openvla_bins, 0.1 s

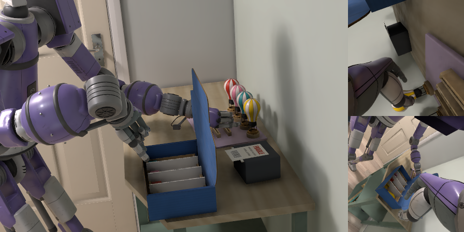R -71 82 1230, 49 78 39, -14 -37 92, 18, tips 15 24 125, 15 70 126, 6 43 74, -10 40 66. L 203 17 1817, 91 4 41, -37 -32 87, 25, tips 14 -19 125, 15 -75 125, 6 -44 74, -10 -40 66. Base. Camera 815, -9 -92 -39

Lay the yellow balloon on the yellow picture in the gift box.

128 128 128 128 128 128 46 128 128 128 128 128 128 128 128 128 128 128 128 131 129 128 128 128 128 66 128 128 128 128 128 128 128 128 128 128 128 128 128 128 128
